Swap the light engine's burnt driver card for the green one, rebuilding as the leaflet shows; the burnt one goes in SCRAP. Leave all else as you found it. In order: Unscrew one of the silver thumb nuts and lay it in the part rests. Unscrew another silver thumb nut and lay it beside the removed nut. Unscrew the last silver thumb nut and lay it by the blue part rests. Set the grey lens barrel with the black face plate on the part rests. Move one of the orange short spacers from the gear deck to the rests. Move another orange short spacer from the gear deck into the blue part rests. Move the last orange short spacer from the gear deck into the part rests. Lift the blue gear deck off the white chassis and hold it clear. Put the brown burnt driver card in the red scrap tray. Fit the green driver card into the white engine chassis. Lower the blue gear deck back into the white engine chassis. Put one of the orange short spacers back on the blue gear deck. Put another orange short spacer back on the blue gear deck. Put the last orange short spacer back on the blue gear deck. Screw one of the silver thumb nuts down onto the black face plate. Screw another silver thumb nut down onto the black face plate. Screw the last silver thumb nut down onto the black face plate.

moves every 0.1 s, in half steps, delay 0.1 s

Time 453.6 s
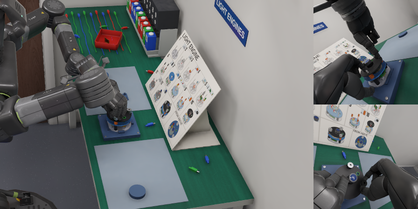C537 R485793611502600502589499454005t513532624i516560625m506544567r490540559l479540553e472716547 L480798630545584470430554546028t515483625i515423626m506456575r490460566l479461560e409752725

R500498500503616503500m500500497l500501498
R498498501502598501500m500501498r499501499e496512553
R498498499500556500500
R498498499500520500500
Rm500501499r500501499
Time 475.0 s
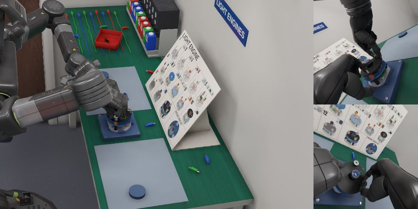C537 R485793611502600501600498505009t513530623i515563624m507544563r490541558l478540553e470714537 L480798630545584470430554546028t515483625i515423626m506456575r490460566l479461560e409753726

R499500496499396498500i500500501m500500502r500500502l501500501
R499498498499430498500t501499501i500501501m500501504r500500502l501499502
Rm500500504l501498503
Ri499501500r500500502
Rt501499500m499500502r500500502l500500502
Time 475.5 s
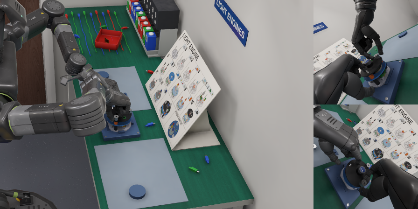C537 R485793611503600501574497567011t514528624i515565625m507544568r490541561l479539555e468719518 L480798630545584470430554546028t515483625i515424626m506456575r490460566l479461560e408753726

Ri500501500m499500502r500500502l500500502
Rt501505500i501495500m500500505r500499504l500501503 Li500505499
Ri500495500
Rt500505500i500495500r500500502
Rt500499500i500495500
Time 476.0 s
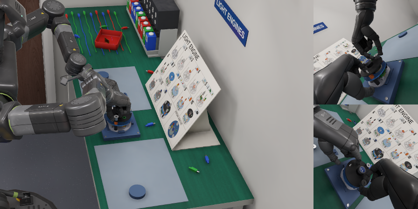C537 R485793611503600501574497567007t515531625i516562625m507544573r490540565l479539559e468719518 L480798630545584470430554546028t515483625i515424625m506456575r490460566l479461560e409753726

Rt500504499i501496499
Rt500509497i501492497m500500498r500500498l500500498
R498500499501524502500t501512497i502491497m500500497r500500497e501488520
R498500499502564501500i501491497m500500497l501500497 Li501505500
R498498501502596501500i502490497m500500497r500500497
R499498502502608501500t502511497i501489497m500500497r500500497l501501498e513476606
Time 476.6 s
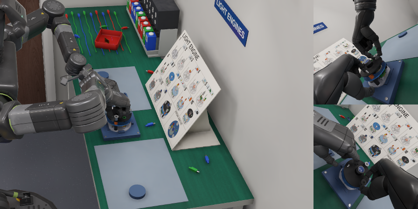C537 R485793610502600502585498552005t514533624i516561625m507544571r490540563l479539557e469717522 L480798630545584470430554546028t515483625i515424625m506456575r490460566l479461560e409753726

R499498502502612501500m500500497l500500498
R498498501502612499500m500500497r500500497l500500498
R498498501501614502500t504512497m500500497l500500498e502500605
R500498500501614502500
R500498500502614501500m500500497r500501498l500501498
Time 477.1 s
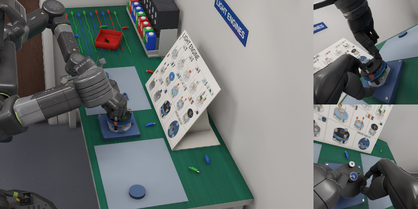C537 R485793611502600502593499462005t513532624i516560625m507544567r490540559l479540554e471714547 L480798630545584470430554546028t515483625i515423625m506456575r490460566l479461560e409753726

R498500499502612501500e501522564
R498498499502590501500
R498498499501548502500t505512496m500501498r499501499l500501499
Li501505499
Rt505508498i501493498r500501499l500501499
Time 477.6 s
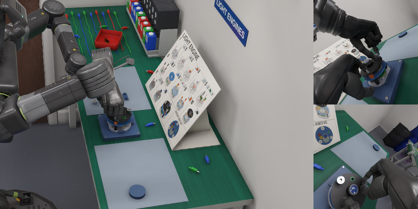C537 R485793611503600501539500408005t513533624i515560626m507545563r490541557l478541552e471718561 L480798630545584470430554546029t515483625i515423626m506456575r490460566l479461560e409753726

Rt504505499i500496499m500500501r500501500
Rt503504499i500497499l500500501
Rt500502500i500498500l500500501
R499498498500494500500t499500500i500499500m500500499r500499500
R499498498500458500500t499499500i500501500
R499498498500418500500t500498499i500501499 Li500506500
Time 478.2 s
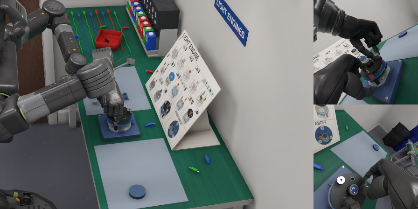C537 R485793611502600501541500409007t514532625i515562626m507545563r490542557l478542552e471718561 L480798631545584470430554546029t515483625i515423625m506456575r490460566l479461560e409753726

R499498498498392499500t500497499i500502499e498476440
R499498498497388497500t500496500i500503500
R499498498497390497500m500500501
R499500496498390499500t501499500i500502500m500500502r500500503l500500501e500502402
R499498496498388499500t501500500m499499507r500499504l501497503
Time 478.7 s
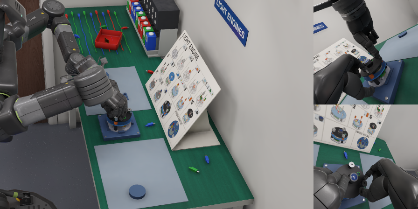C537 R485793611502600501597498477013t514527624i515565626m507545563r490541557l478542552e471715547 L480798630545584470430554546028t515483625i515423625m506456575r490460566l479461560e409753726

R499496496498390499500m499497506l501498503e490512389
R498498499498390499500m499499507r500499505l500499502
R499498498499394498500m500501504r500500504l501499503e484526405
R499498498500430500500m500501504
R501496498502470499500r500500502l501499503
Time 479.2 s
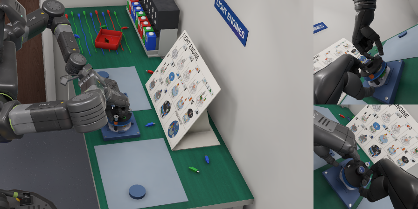C537 R485793611503600501577497564012t515528624i515566625m506544571r490540564l479539557e469718521 L480798630545584470430554546028t515483625i515424625m506456575r490460566l479461560e409753726

R500498500m500500502r500500502
hold
Rm500500501l500501501
Rt500504500i500495500
R498500501500502500500
Rt500504500i500495500 Li501504500
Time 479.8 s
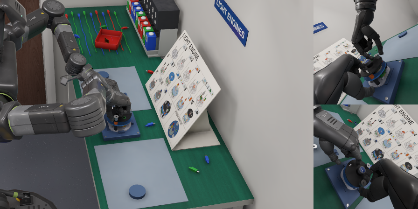C537 R485792611503600502573497568011t515528624i515565626m506543574r490540566l479539559e468719518 L480798630545584470430554546028t515483625i515424625m506456575r490460566l479461560e409753726

Rt500504500i500494500
Rt500499500
Rt501503499i501496498r500500499
R499500498501522502500t501508498i501492497m500500498r500500497l500500498
R499500498501562502500t502512497i502489496m500500497e510484551
